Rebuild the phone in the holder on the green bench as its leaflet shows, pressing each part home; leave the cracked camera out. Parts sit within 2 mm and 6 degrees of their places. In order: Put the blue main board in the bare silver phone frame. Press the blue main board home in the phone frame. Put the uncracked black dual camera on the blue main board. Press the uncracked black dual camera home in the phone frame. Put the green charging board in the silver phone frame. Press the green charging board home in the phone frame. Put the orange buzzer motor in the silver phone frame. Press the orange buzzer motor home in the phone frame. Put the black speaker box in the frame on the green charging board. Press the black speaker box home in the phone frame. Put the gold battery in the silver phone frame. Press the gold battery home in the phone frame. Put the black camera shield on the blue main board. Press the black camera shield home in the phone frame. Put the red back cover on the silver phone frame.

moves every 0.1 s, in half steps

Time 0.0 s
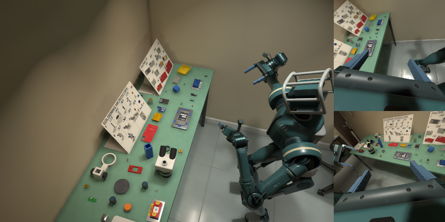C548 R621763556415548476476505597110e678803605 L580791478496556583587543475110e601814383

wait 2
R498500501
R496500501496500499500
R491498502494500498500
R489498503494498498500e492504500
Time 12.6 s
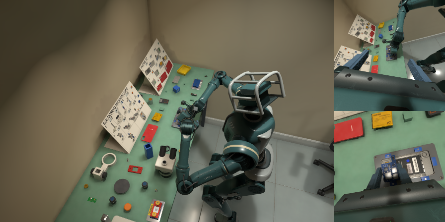C548 R515852548448584517531500595043e588797598 L522771488510552585576551460110e514803397

hold
hold
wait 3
R501510496500502500500
R500518494500504500500
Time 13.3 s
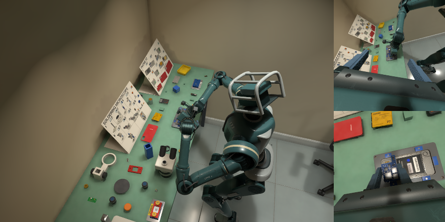C548 R516853547448584517532500595043e588798597 L522771488510552585576551460110e514803397

R499520496
R501514498
R501508498
hold
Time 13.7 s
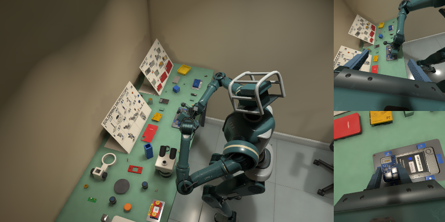C548 R515856547448584518533500595043e587800596 L522771488510552585576551460110e514803397

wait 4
R502500501
hold
hold
hold
R500500500500500500514
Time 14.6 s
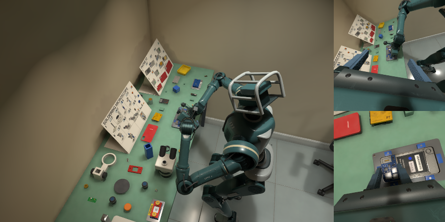C548 R516856547448584518532500595043e587800596 L522771488510552585576551460110e514803397

R500500500500500500505
hold
hold
R500500500500500500472
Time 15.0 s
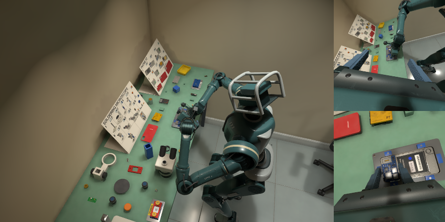C548 R516856547448584518533500595048e587800596 L522771488510552585576551460110e514803397

hold
hold
hold
hold
hold
